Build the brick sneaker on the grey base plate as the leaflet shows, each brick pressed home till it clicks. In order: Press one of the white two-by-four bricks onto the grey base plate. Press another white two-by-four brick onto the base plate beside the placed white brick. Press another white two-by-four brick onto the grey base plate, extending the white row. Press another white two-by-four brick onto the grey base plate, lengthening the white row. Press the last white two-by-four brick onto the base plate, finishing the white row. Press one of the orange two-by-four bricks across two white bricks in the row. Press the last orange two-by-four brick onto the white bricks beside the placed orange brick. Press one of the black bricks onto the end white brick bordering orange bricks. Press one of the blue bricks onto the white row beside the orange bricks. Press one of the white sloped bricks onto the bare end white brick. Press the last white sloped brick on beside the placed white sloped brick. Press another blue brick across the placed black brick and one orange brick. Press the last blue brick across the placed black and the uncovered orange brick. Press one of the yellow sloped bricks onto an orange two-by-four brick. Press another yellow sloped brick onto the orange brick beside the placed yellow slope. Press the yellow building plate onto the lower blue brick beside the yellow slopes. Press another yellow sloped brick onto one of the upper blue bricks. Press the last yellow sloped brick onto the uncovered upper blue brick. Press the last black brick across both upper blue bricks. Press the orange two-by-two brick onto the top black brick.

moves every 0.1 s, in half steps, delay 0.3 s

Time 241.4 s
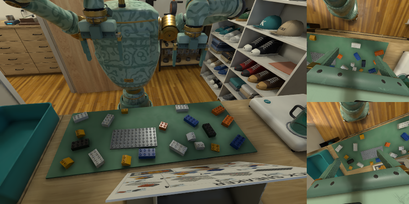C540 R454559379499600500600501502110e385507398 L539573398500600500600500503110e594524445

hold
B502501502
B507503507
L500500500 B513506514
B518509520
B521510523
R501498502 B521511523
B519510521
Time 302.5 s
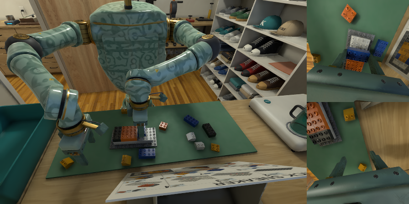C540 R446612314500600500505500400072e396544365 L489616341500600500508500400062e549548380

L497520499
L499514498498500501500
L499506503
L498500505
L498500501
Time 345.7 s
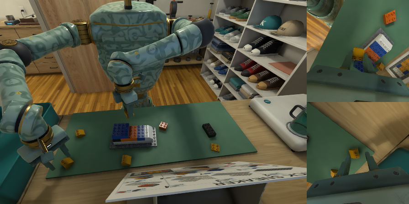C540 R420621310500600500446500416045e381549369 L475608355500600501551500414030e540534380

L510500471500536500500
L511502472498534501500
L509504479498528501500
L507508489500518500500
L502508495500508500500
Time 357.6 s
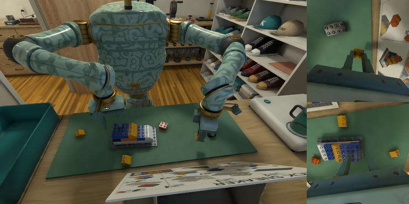C540 R458609341500600499403500474045e394545365 L545615332500600500480500402024e581552396

R402530513501478502500 L392500521501484502500
R407538515501480502500 L392502521500484500500
R413540513501482502500 L392504521500484500500
R430534511500484500500 L394502520501486502500
R458522507500490500500 L402502517501486502500
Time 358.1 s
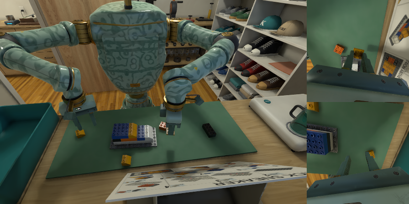C540 R432614344500600500411500455045e371545375 L516612337500600500494500400024e569547388

R480512503 L422502514500488500500
L452502509
R500500500500500500500 L477500506
L492500503499498503500
R501498502
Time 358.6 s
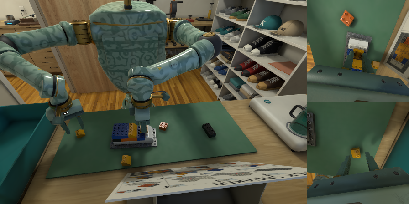C540 R419621345500600500416500446045e360548382 L491613340501600500507500400024e551546381

L500498500500500500500
hold
hold
R501504502500500500475 L501506502502500499500
R501510502 L501512502
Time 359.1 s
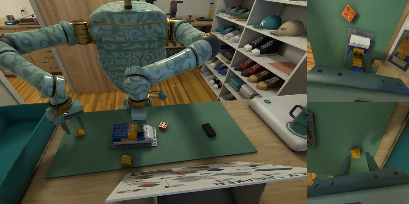C540 R419621345500600500416500446045e360548382 L489613341500600500507500400024e549546380

R498516501500498500500 L500516500502500499500
R498518501 L500512500
R500516500 L499506503
R500510500 L498502505
L498502501
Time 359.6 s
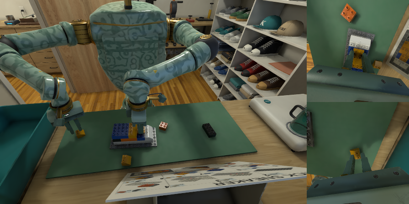C540 R419623345500600500416500446020e360549382 L489616341501600501507501400024e548548380

R501500502 L499502498
L500512500
L500522500
L501520502
hold
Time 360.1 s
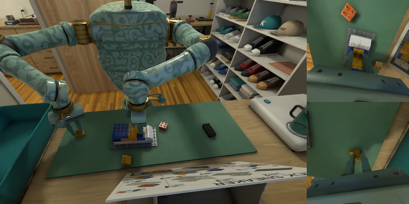C540 R419625345500600500416500446020e360550382 L489617341501600501507501400024e547548380

L501508502
L501500502
L501498502
hold
hold
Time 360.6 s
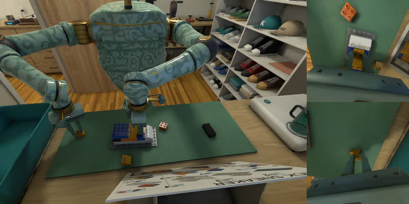C540 R419625345500600500416500446020e360550382 L489617341501600501507501400024e547549380

hold
hold
L501498502
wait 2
R501500502500500500481 L501498502500500500540
L501498502500500500540
L501498502500500500540
L500500500500500500515
L500500500
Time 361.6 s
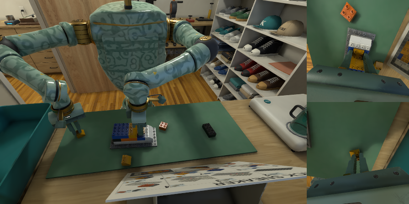C540 R419625345500600500416500446009e360550382 L489617341501600501507501400048e548549380

hold
R503494501500502500500 L505494502
R511486500500504500500 L516486503
R530468500500508500500 L543480506500498500500
R555448499500514500500 L576484508500496500500
